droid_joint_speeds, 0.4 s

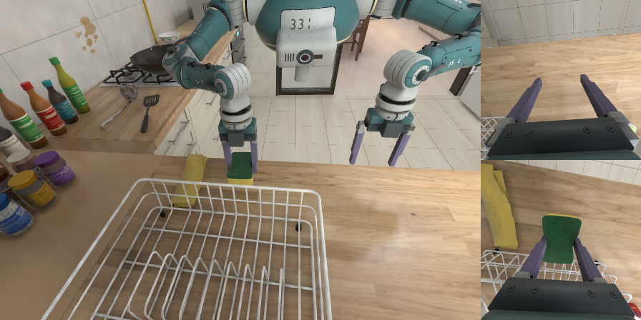R joints 60 32 -67 93 65 -97 51, 362 -141 92, 0 0 -100, -5 100 0, 52. L joints 68 50 -84 114 73 -86 63, 303 180 87, 0 0 -100, 0 100 0, 80. Torso joints 689. Camera 792 -32 507, -73 -19 -66, -17 98 -9

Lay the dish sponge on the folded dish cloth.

[-0.13, 0.77, 0.21, 0.14, 0.21, 0.13, -0.51, 0.37, 0.00, 0.00, 0.00, 0.00, 0.00, 0.00, 0.00, 0.00, -0.001]
